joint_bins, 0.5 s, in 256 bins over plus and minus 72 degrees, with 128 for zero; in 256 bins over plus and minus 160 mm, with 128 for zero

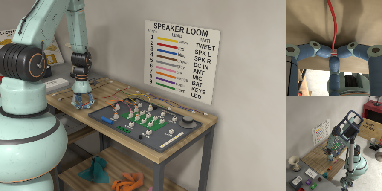R joints -23 37 128 -4 14 140, 312 149 1, -7 -1 -100, -39 -92 3, 8, tips 0 -14 131, 10 7 132, -8 5 129. Torso joints 306. Base. Camera -412 -900 603, 69 61 -39, 67 -74 2

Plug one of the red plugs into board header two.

128 124 129 128 131 127 0 128 126 129 130 129 129 127 129 129 128 128 128 128
